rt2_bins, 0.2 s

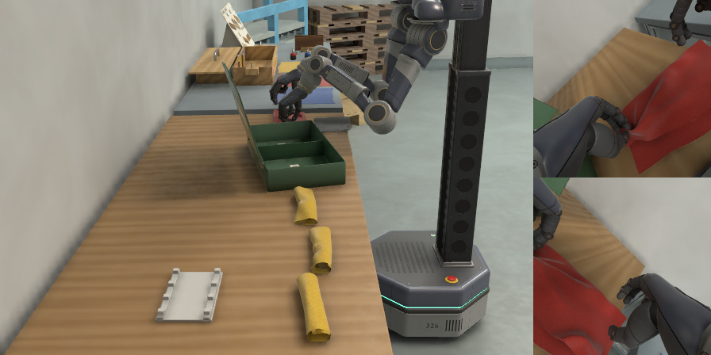R 565 -101 893, 23 6 -97, 93 27 24, 45, tips 15 17 125, 24 77 125, 6 77 125, -10 40 66, -22 39 60. L 530 106 873, -3 0 -100, -100 7 3, 0, tips 17 -45 121, 25 -56 125, 7 -52 124, -10 -43 56, -22 -42 51. Base. Camera 478 2236 1542, 6 -92 -38, -100 -5 -4

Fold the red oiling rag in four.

0 128 128 128 128 128 128 135 128 128 128 128 128 128 128 128 128 128 128 128 128 128 128 125 128 130 128 130 130 255 128 128 128 128 128 128 128 129 128 128 128 128 128 128 128 128 128 128
